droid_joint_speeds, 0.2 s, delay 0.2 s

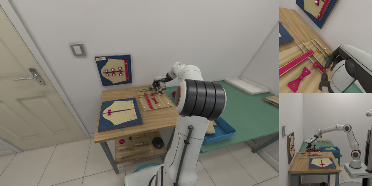R joints 28 16 90 18 61 -78, 656 -191 53, 0 2 -100, 95 30 0, 9, tips 24 45 154, 25 88 157, 9 62 105, -14 57 94, -30 55 85. Torso joints 271. Base. Head -14 37. Camera 26 135 553, 78 -19 -60, -24 -97 0

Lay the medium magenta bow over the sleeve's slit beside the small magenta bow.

[0.00, 0.00, 0.00, 0.00, 0.00, 0.00, 0.93, 0.000, 0.000, 0.000, 0.000, 0.000, 0.000, 0.000, 0.000, 0.000, 0.000, 0.000, 0.000, 0.000, 0.000, 0.000, 0.000, 0.000, 0.000, 0.00, 0.00, 0.00]
